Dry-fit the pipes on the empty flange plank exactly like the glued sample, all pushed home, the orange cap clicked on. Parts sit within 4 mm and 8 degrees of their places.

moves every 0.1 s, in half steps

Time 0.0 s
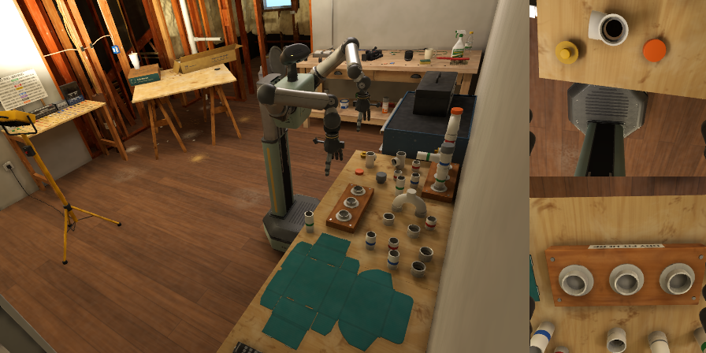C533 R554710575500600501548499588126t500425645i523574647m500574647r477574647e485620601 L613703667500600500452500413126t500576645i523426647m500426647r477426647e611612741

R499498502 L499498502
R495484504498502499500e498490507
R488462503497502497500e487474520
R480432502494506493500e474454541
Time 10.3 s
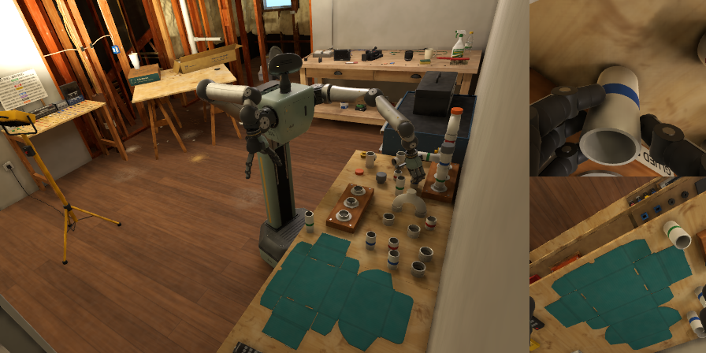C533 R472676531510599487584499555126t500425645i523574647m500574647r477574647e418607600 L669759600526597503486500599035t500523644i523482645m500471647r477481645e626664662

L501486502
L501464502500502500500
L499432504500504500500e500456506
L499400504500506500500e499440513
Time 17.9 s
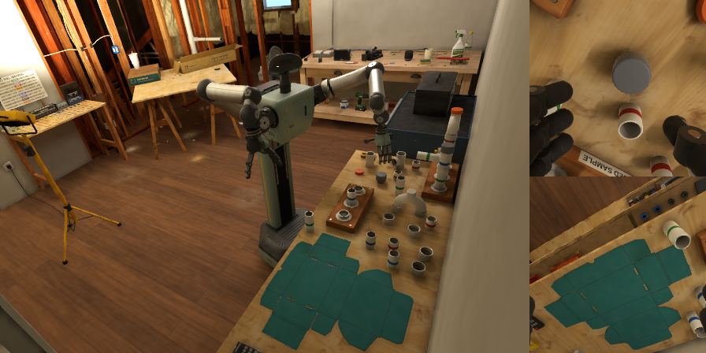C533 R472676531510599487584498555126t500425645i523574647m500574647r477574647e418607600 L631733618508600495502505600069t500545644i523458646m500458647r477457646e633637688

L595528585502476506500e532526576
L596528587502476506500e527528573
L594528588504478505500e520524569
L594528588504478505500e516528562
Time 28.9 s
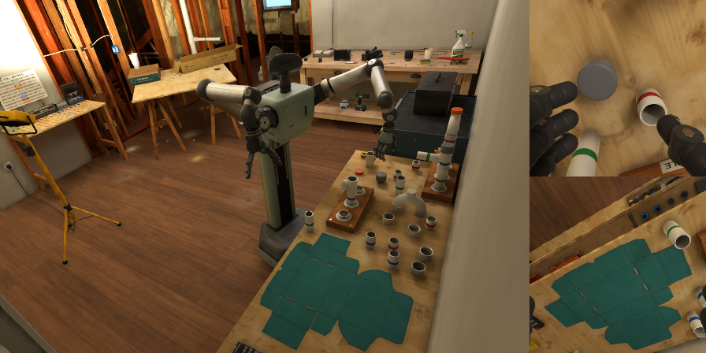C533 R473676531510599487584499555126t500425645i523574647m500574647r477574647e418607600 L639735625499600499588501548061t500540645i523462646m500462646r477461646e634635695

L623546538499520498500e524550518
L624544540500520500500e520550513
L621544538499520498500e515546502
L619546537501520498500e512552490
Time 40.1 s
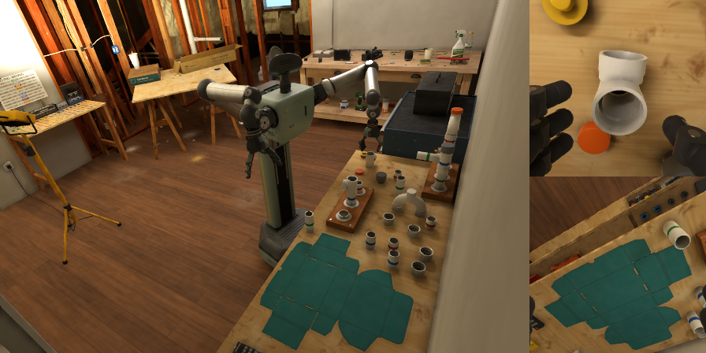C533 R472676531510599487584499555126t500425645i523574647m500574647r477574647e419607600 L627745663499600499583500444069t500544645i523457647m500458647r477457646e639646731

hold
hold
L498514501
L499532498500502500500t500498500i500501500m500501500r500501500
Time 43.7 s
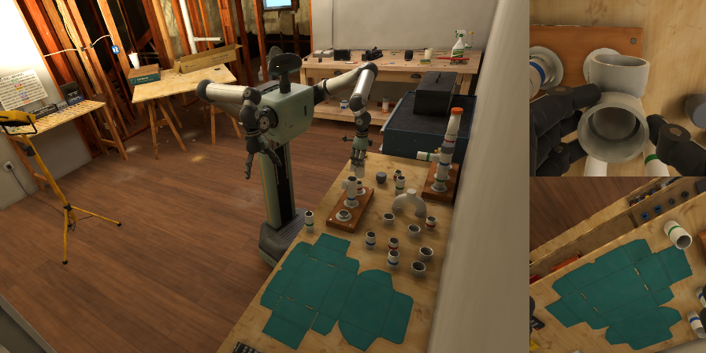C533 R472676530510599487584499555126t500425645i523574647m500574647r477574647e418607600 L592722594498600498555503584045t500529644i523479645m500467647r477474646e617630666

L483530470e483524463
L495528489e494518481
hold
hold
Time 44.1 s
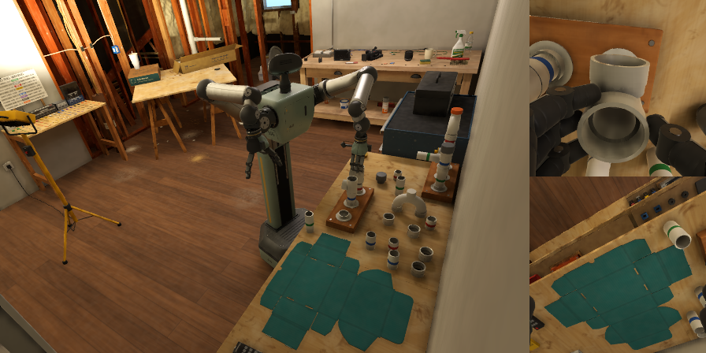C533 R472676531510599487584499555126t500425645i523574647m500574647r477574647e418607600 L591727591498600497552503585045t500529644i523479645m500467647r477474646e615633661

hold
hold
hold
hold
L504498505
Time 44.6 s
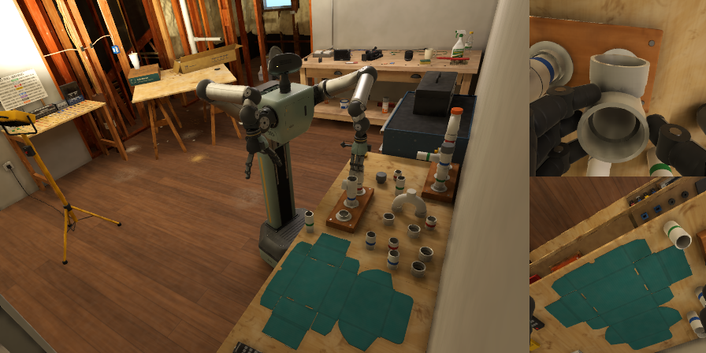C533 R472676531510599487584498555126t500425645i523574647m500574647r477574647e418607600 L591727591498600497552504585045t500529644i523479645m500467647r477474646e615633661

hold
hold
hold
L499498502
L499504502501500502500
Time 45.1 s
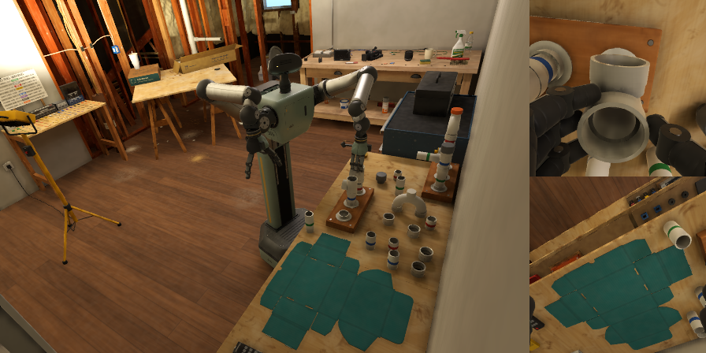C533 R472676531510599487584499555126t500425645i523574647m500574647r477574647e418607600 L591727592498600497552504585045t500529644i523479645m500467647r477474646e616633661

L500508500502500501500
L500510500
L499510502
L501508504
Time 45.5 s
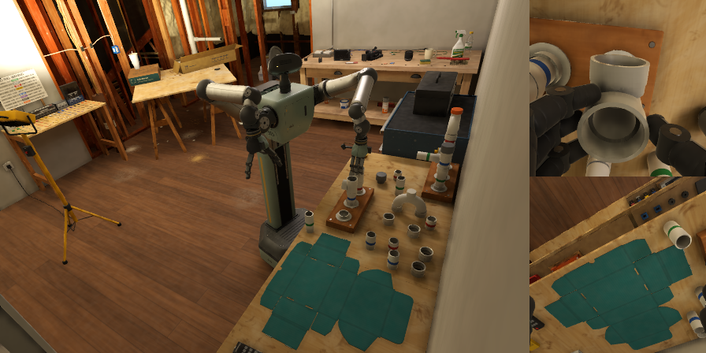C533 R472676530510599487584498555126t500425645i523574647m500574647r477574647e418607600 L591730591498600498552503585045t500529644i523479645m500467647r477474646e615635660

L501508504
L501508504
L499510504
L499510504
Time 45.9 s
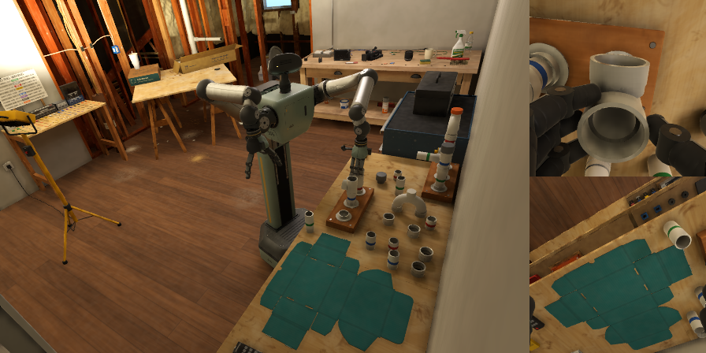C533 R472676531510599487584499555126t500425645i523574647m500574647r477574647e418607600 L591732591498600498552503585045t500529644i523479645m500467647r477474646e616636660

L501510502
L501508502
L499508504
hold
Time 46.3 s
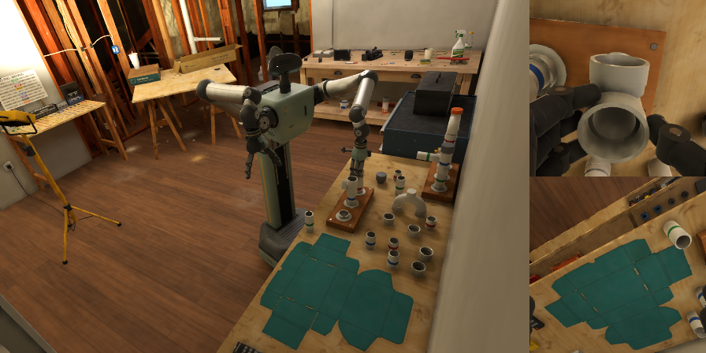C533 R472676531510599487584499555126t500425645i523574647m500574647r477574647e418607600 L591734591498600498552503585045t500529644i523479645m500467647r477474646e616638659

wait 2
L501500502t500485496i500504498m500515497r500507498
Lt500496500i500501500m500504500r500502500
Lt500501500i500499500m500499500r500499500
hold
Li500499500m500499500r500499500
Lt500501500i500499500r500499500
Lt500503500i500496500m500497500r500496500
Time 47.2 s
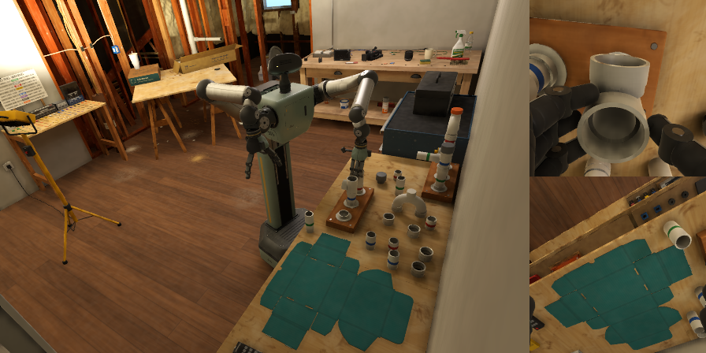C533 R472676531510599487584499555126t500425645i523574647m500574647r477574647e418607600 L591734591498600498552503585049t500531644i523477645m500464647r477473646e616638659

Lt500508500i500488501m500493500r500491501
Lt500508500i500487501m500494499r500490500
Lt500505500m500497499r500494500
Lm500501499r500498500
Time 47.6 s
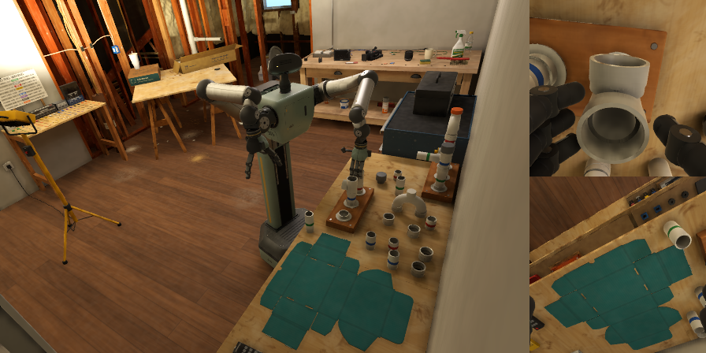C533 R472676531510599487584499555126t500425645i523574647m500574647r477574647e418607600 L591734591498600498552503585061t500538644i523465646m500459647r477464646e616638659

Lm500503500
L501490504t500503500i500496500m500499500r500497500
L501466504t500506500i500494500m500497500r500494500
L511440501t500502500i500499500m500501500r500499500
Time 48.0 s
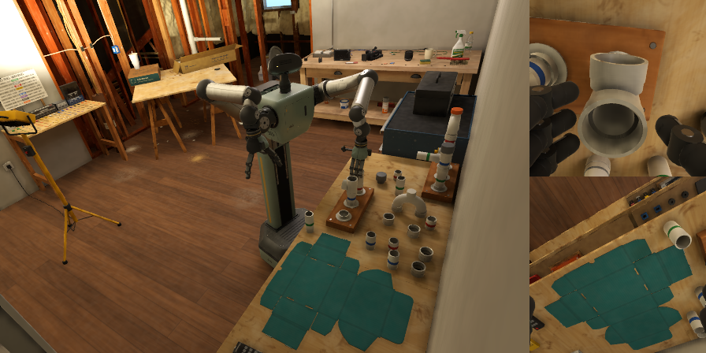C533 R472676530510599487584499555126t500425645i523574647m500574647r477574647e418607600 L591731591498600498552503585063t500540644i523461646m500459646r477462646e616636660

L539422499e490458517
L574430496m500503500e487454518
L604476493502500499500e496484507
L620528491501500498500e506520492
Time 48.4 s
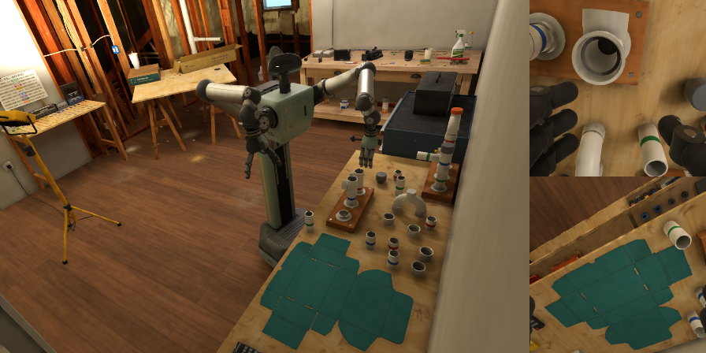C533 R472676531510599487584498555126t500425645i523574647m500574647r477574647e418607600 L605720590498600499552502585062t500541644i523462646m500461646r477462646e615629663

L626556491
L623562492
L616562492499500498500
L606556493501502496500
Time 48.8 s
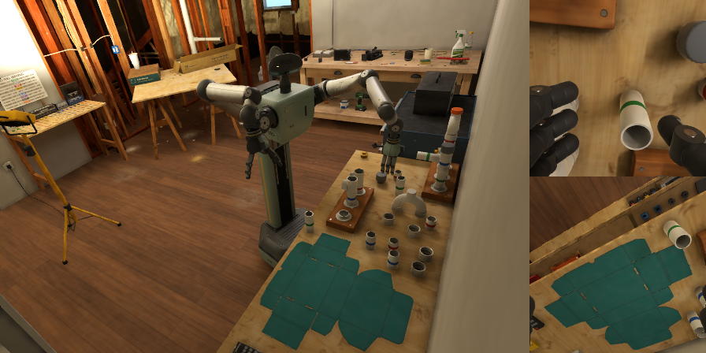C533 R473676530510599487584499555126t500425645i523574647m500574647r477574647e418607600 L629731588498600499552501585062t500541644i523462646m500461646r477462646e617639660

L581542493e494564466
L551526498
L525514501
hold
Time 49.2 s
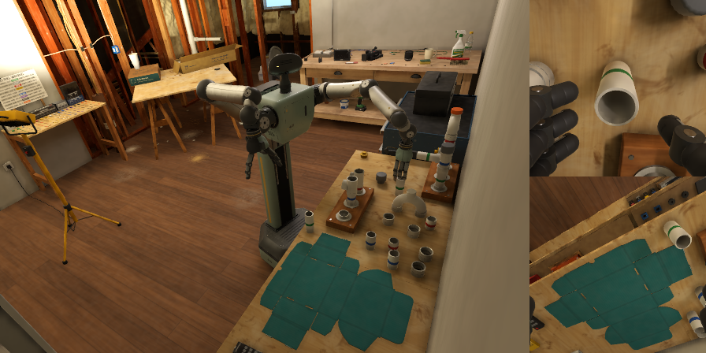C533 R472676530510599487584499555126t500425645i523574647m500574647r477574647e418607600 L645739587499600500553500585062t500541644i523462646m500461646r477462646e616648655

hold
hold
L499498504
L499500504
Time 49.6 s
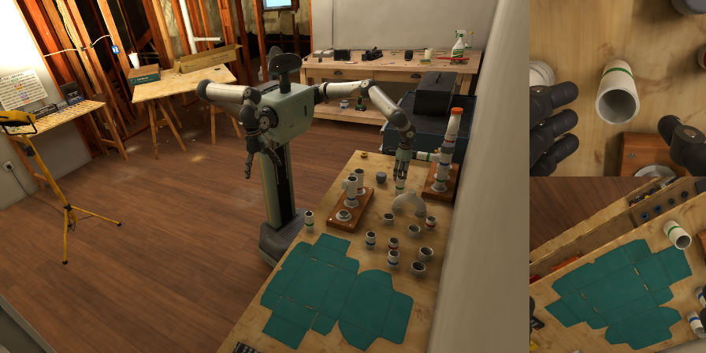C533 R472676531510599487584498555126t500425645i523574647m500574647r477574647e418607600 L645739587500600500553500585062t500541644i523462646m500461646r477462646e616648655

L499518504
L502542506
L502558506
L502560506t500494500i500503500m500503500r500503500
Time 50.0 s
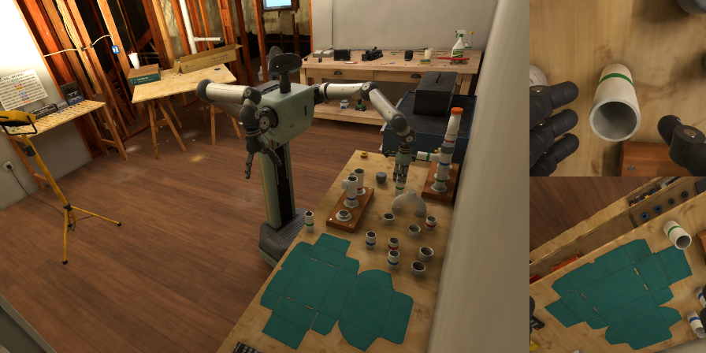C533 R472676531510599487584499555126t500425645i523574647m500574647r477574647e418607600 L645747587500600500553500585062t500541644i523462646m500461646r477462646e617653654

L500540506t500498500i500502500m500502500r500502500e503536495
L500516506t500495500i500505500m500505500r500505500e504524499
Lt500494500i500508500m500508500r500508500
Lt500490500i500510500m500510500r500510500
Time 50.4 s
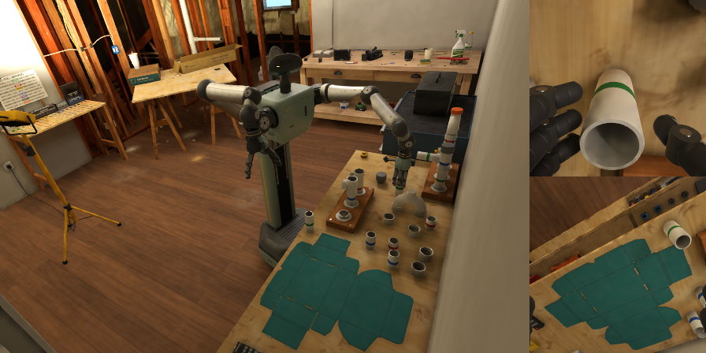C533 R472676531510599487584499555126t500425645i523574647m500574647r477574647e418607600 L645753587500600500553500585053t500536645i523466646m500466646r477466646e618657654

L499498502t500488500i500512500m500512500r500512500
Lt500488500i500512500m500512500r500512500
Lt500489500i500510500m500507500r500510500
Lt500493498i500501499m500505498r500501499
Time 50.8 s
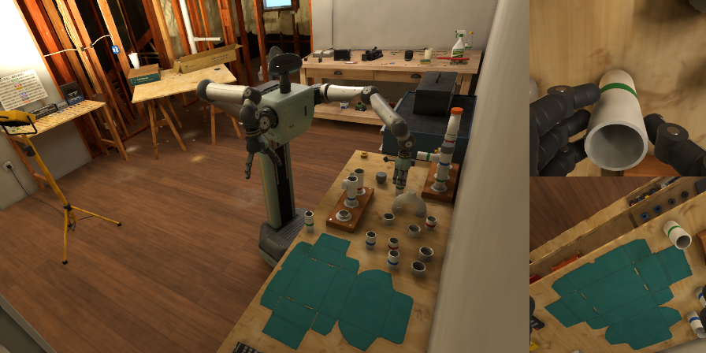C533 R472676531510599487584499555126t500425645i523574647m500574647r477574647e418607600 L645753587500600500553500585038t500527645i523480646m500472648r477480646e618657654

Lt500485494i500503498m500511496r500503498
Lt500478490i500506496m500517494r500507496
hold
Lt500478492i500508498m500524494r500511497
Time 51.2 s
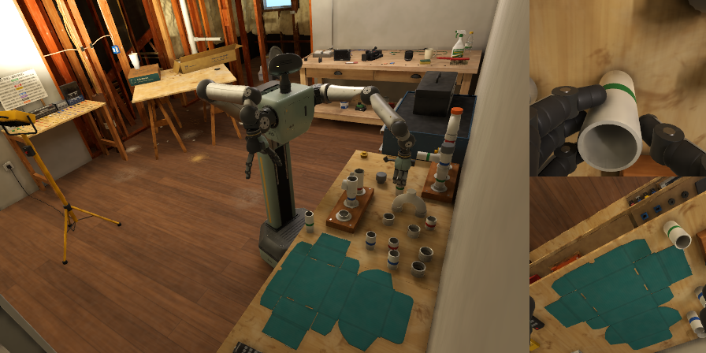C533 R472676531510599487584499555126t500425645i523574647m500574647r477574647e418607600 L645753587500600500553500585036t500523643i523483644m500470647r477480645e618657654

Lt500483494i500505499m500523494r500509498
Lt500487496i500503500m500521495r500507499
Lt500486496i500502500
Lm500520495
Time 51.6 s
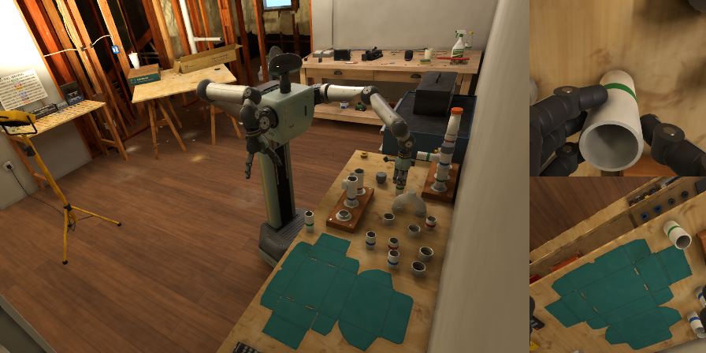C533 R472676531510599487584499555126t500425645i523574647m500574647r477574647e418607600 L645753587500600500553500585036t500524644i523483645m500471647r477481646e618657654

L499492504r500505498
L498474507
L496450516
L490426536
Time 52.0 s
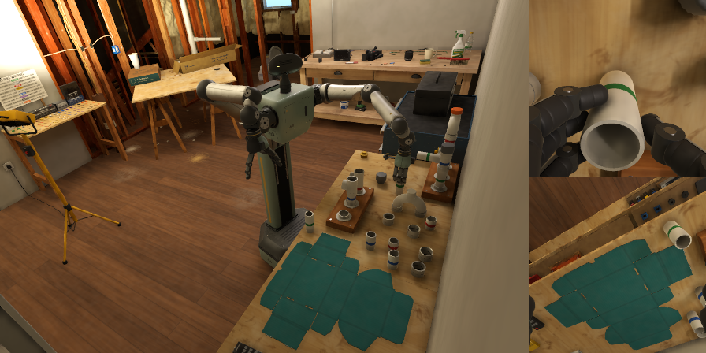C533 R472676530510599487584499555126t500425645i523574647m500574647r477574647e418607600 L645747588500600500553500585036t500525644i523484645m500471647r477481645e619654656

L484412554
L479412566t500482494r500506499
L479420566499500502500t500480493i500504499m500521494e526442569
L483442551t500477491i500505498m500523493r500508498e512452551
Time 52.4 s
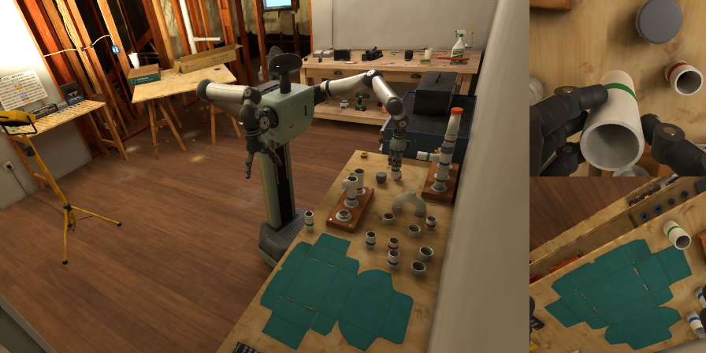C533 R472676531510599487584499555126t500425645i523574647m500574647r477574647e418607600 L640729601500600499553501585036t500524644i523484645m500471647r477481646e627640672

L489462534r500509497e499462527
L494482516e496480509
Le495494497
hold
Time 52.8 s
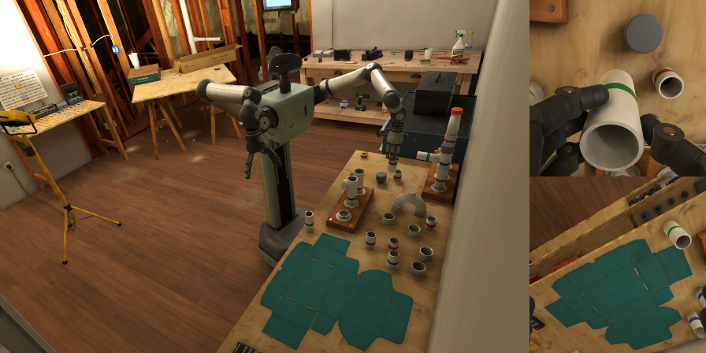C533 R472676531510599487584498555126t500425645i523574647m500574647r477574647e418607600 L639725605499600499553501585036t500524644i523484644m500471647r477482646e627635677

hold
B500499500
B502495500
B504487500
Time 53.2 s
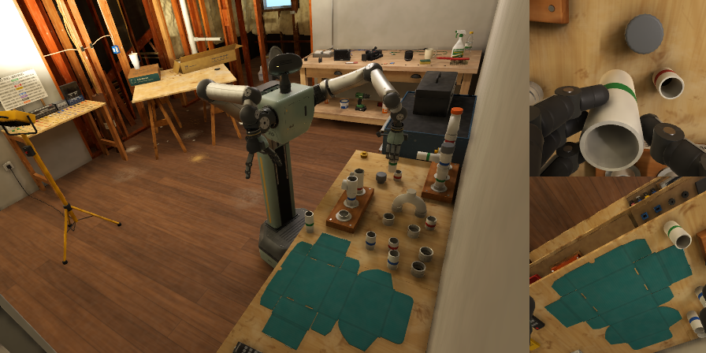C533 R472676530510599487584499555126t500425645i523574647m500574647r477574647e418607600 L639725604499600499553501585036t500524644i523484644m500471647r477482646e626634676

L498498501 B507478500
B510470500
B512463500
B514456500
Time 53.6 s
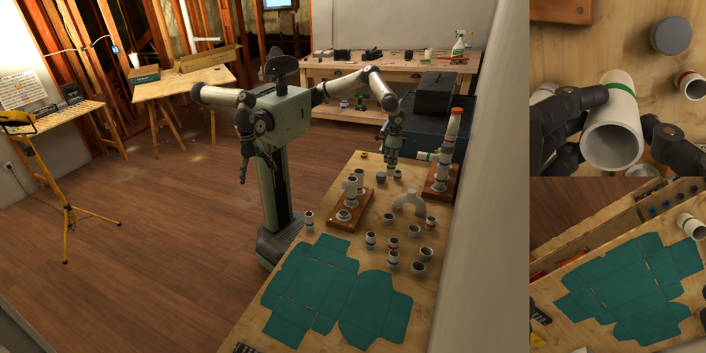C533 R466676519510599487584499555126t500425645i523574647m500574647r477574647e412607589 L632725593499600499553501585036t500524644i523484644m500471647r477482646e620634665

B516450500
B518445500
B519442500
B520438499
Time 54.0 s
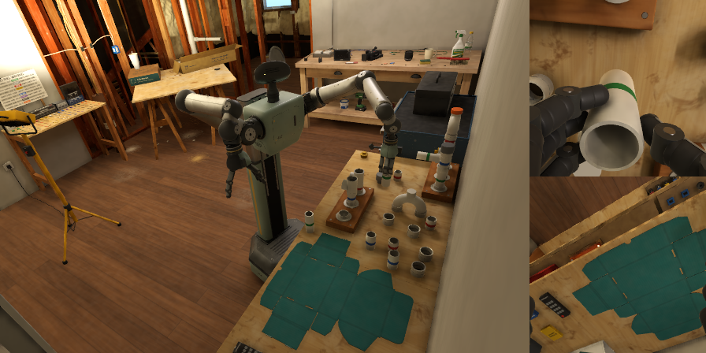C533 R455676501510599487584499555126t500425645i523574647m500574647r477574647e399607568 L621725575499600499553501585036t500524644i523484644m500471647r477482646e607634644

B521435499
B522434500
Li500504499m500524492r500508498 B521435500
B521434500
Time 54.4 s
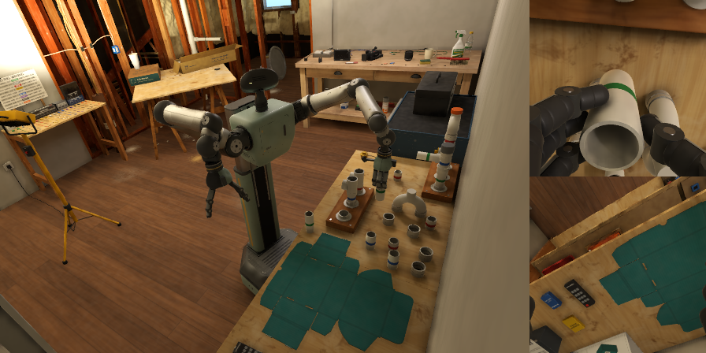C533 R437676472510599487584498555126t500425645i523574647m500574647r477574647e383607542 L604725546499600499553501585036t500524644i523484644m500471647r477482646e592634618

B520437500
B519441500
B518444500
B517449500
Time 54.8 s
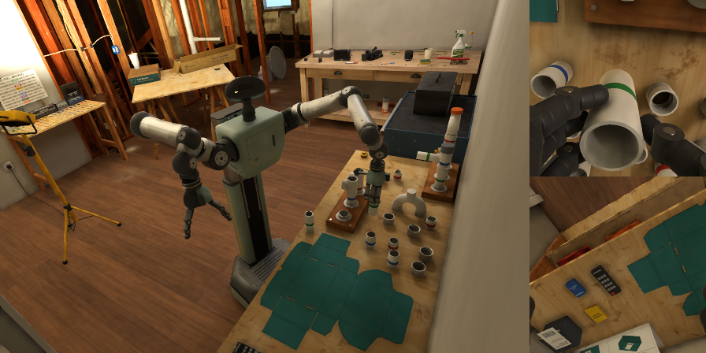C533 R424676451510599487584498555126t500425645i523574647m500574647r477574647e369607518 L591725525499600499553501585036t500524644i523484645m500471647r477482646e577634595

B515455500
B513461500
B510469500
B508476499
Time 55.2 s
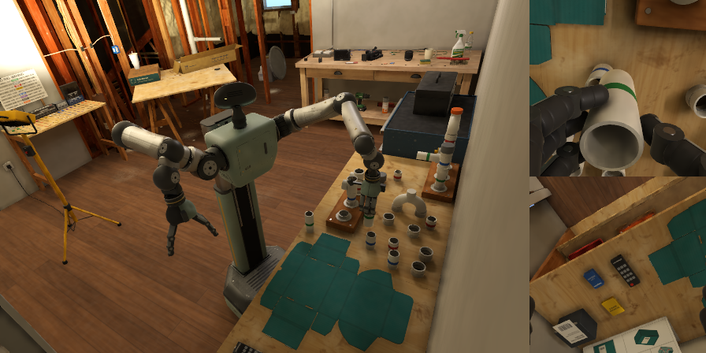C533 R413677433510599487584498555126t500425645i523574647m500574647r477574647e360607503 L580725507499600499553501585036t500524644i523484645m500471647r477482646e568634579

B505484500
B502492500
hold
hold
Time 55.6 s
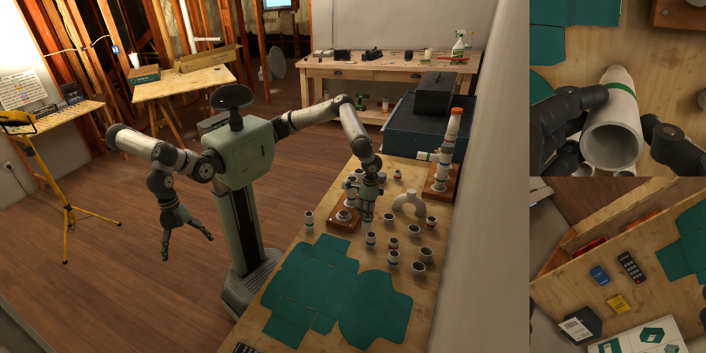C533 R411676429510599487584498555126t500425645i523574647m500574647r477574647e357607499 L578725503499600499553501585036t500524644i523484645m500471647r477482646e566634575

hold
hold
hold
hold
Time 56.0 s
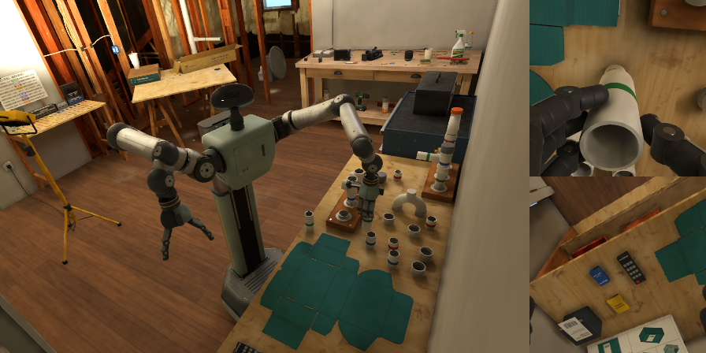C533 R411676429510599487584499555126t500425645i523574647m500574647r477574647e357607499 L578725503499600499553501585036t500524644i523484645m500471647r477482646e566634575

hold
hold
L494502523
L485508544
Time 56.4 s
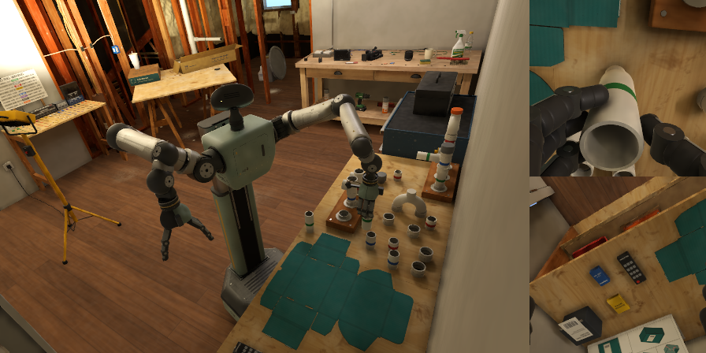C533 R411676429510599487584498555126t500425645i523574647m500574647r477574647e357607499 L577725504499600499553501585036t500524644i523484645m500471647r477482646e566634577

L479516571
L472520591498500501500
L468522605e533508594
L464524608499500502500e527510594
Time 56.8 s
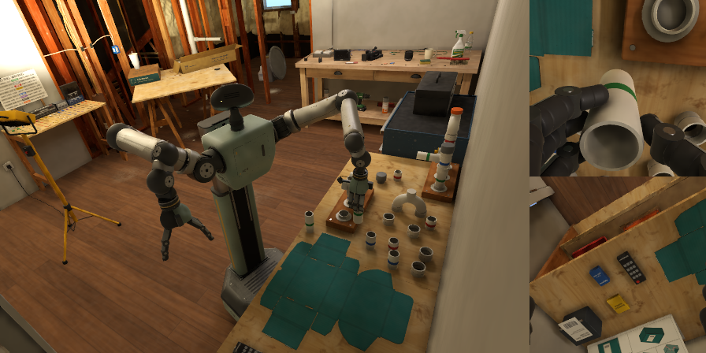C533 R411676429510599487584498555126t500425645i523574647m500574647r477574647e357607499 L572729519499600498553502585036t500524644i523484645m500471647r477482646e573636594

L464524606t500481493i500503499r500506498e524518591
L469522594t500484495i500501500m500522493r500504499e517516580
L475518574t500486495m500521493r500503499
L483512551501500502500t500484495r500504499
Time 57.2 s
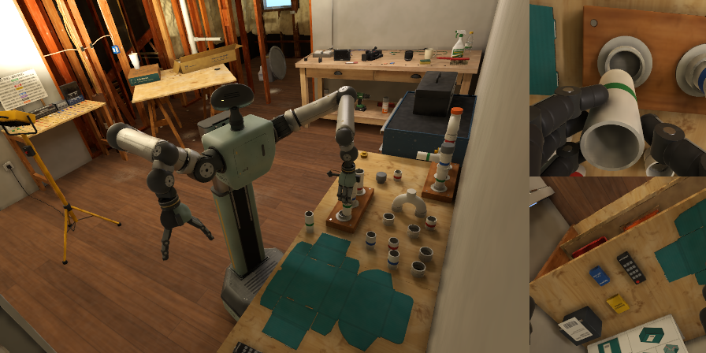C533 R411676429510599487584499555126t500425645i523574647m500574647r477574647e357607499 L564734542498600497553503585036t500524644i523484645m500471647r477481646e577639612

L491504526t500485495i500501500r500503499
L496500509t500483494i500502499m500522492r500505498
L499498502500500500500t500480493i500504499m500523492r500506498
Lt500478492i500505499m500524492r500507498
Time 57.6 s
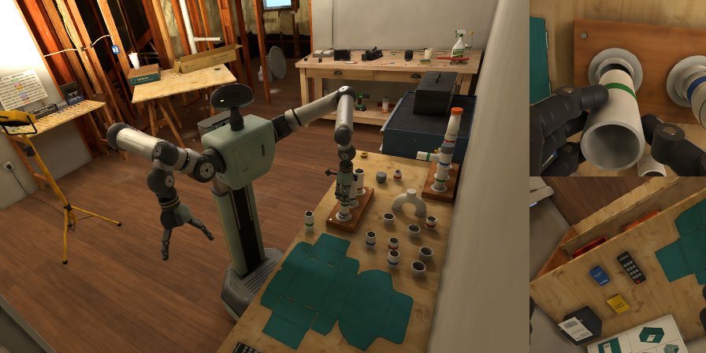C533 R411676429510599487584499555126t500425645i523574647m500574647r477574647e357607499 L563735545498600497553504585036t500525644i523484645m500471647r477482646e577640615

Lt500478491i500504499
L496502501
L494506500501500498500
L494508500
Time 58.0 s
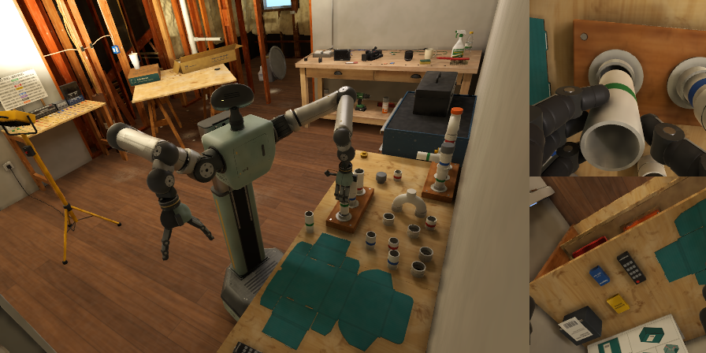C533 R411676429510599487584499555126t500425645i523574647m500574647r477574647e357607499 L562736544499600498553502585035t500524644i523485645m500471647r477482646e577640614

L494510500501500498500
L496510501
L499510502
L501510502
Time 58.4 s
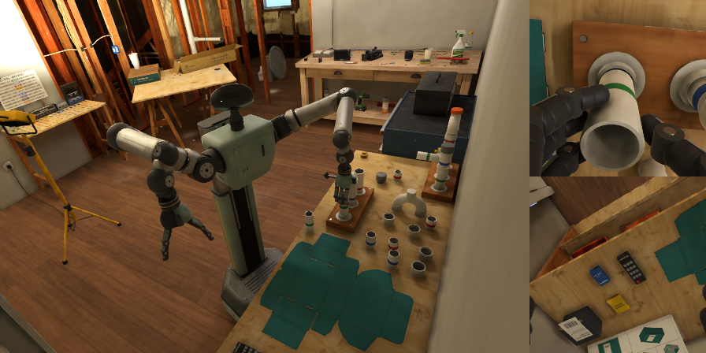C533 R411676429510599487584499555126t500425645i523574647m500574647r477574647e357607499 L561739544499600498553502585035t500524644i523485645m500471647r477482646e578641612

L501510502
L501510502
L501510502
L499510502
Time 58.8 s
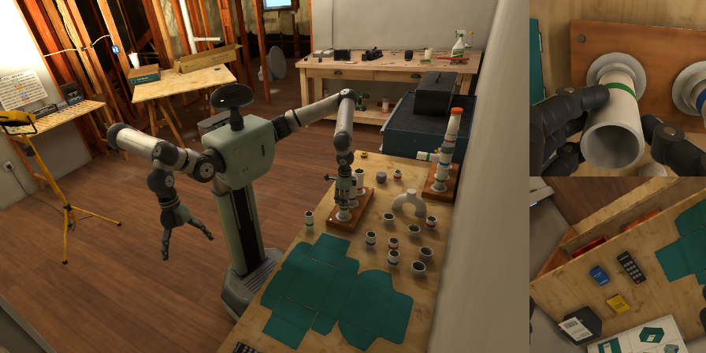C533 R411676429510599487584499555126t500425645i523574647m500574647r477574647e357607499 L562741544499600498553502585035t500524644i523485645m500471647r477482646e578642612

L499510502
L499508502
hold
hold
L501498502
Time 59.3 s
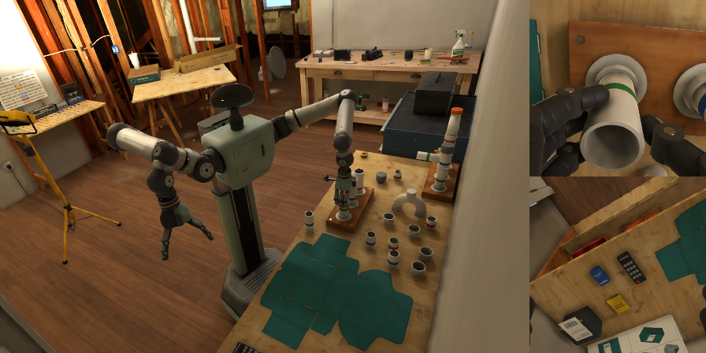C533 R411676429510599487584499555126t500425645i523574647m500574647r477574647e357607499 L561742544499600498553502585035t500524644i523485645m500471647r477482646e578643611

hold
Lt500478492m500525491
hold
L499500502t500485495i500503499m500518495r500504499
Lt500495499i500501500m500505499r500501500
Lt500501500i500499500m500499500r500499500
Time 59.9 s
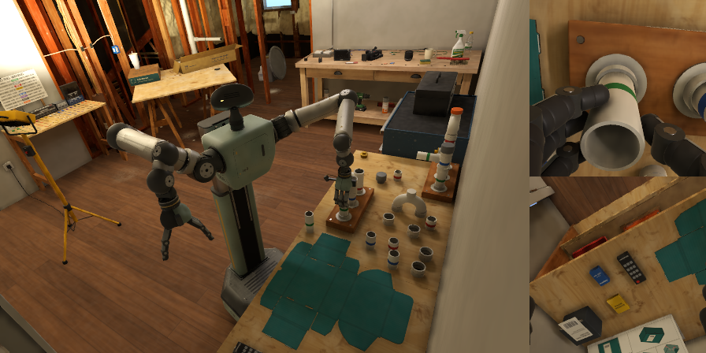C533 R411676429510599487584499555126t500425645i523574647m500574647r477574647e357607499 L561742544499600498553502585037t500525645i523484645m500470647r477481646e578643611

hold
Li500499500m500499500r500499500
Lt500501500i500498500r500499500
Lt500503500i500496500m500497500r500496500
Lt500508500i500488501m500493500r500489500
Lt500508500i500484501m500494500r500486500
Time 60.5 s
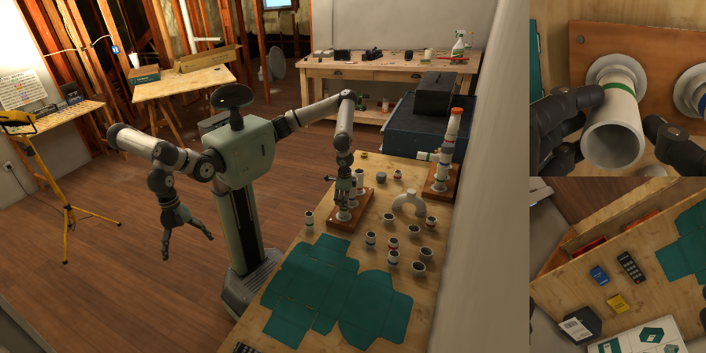C533 R411676429510599487584499555126t500425645i523574647m500574647r477574647e357607499 L562742544499600498553502585044t500529645i523480645m500467647r477477646e578643611

Lt500505500i500489501m500497499r500491500
Lm500501500r500497501
Lm500503500
L499492502t500503500i500496500m500499500r500497500
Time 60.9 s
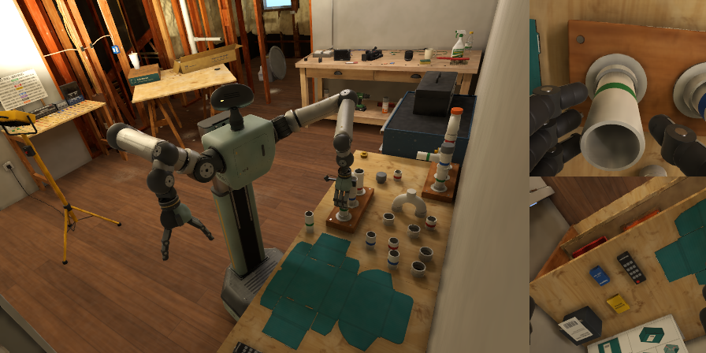C533 R411676429510599487584499555126t500425645i523574647m500574647r477574647e357607499 L562742544499600498553502585051t500533645i523469646m500465647r477468647e578643611

L499472502t500505501i500494501m500497500r500495500
L502446501m500497500
L515414500t500504500m500499500
L532404497t500502500i500499500e481450514
